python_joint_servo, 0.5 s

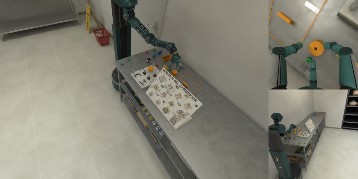R joints -17 60 44 -16 -46 -161, 776 178 74, 34 3 -94, -94 -5 -34, 70, tips 0 -43 152, 38 22 153, -37 21 153. Torso joints 603. Base. Camera 1411 -731 1005, -52 33 -79, 50 86 3
arm.servo_j([-0.296, 1.047, 0.766, -0.285, -0.797, -2.815])
arm.gripper.move(0.070)
arm.move_thumb(0.000, -0.043, 0.152)
arm.move_index(0.038, 0.022, 0.153)
arm.move_middle(-0.037, 0.021, 0.153)
torso.move(0.603)
base.move(0.000, 0.000, 0.000)

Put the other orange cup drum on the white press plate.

arm.servo_j([-0.296, 1.025, 0.682, -0.319, -0.696, -2.769])
arm.gripper.move(0.056)
arm.move_thumb(0.000, -0.039, 0.152)
arm.move_index(0.032, 0.018, 0.152)
arm.move_middle(-0.032, 0.018, 0.152)
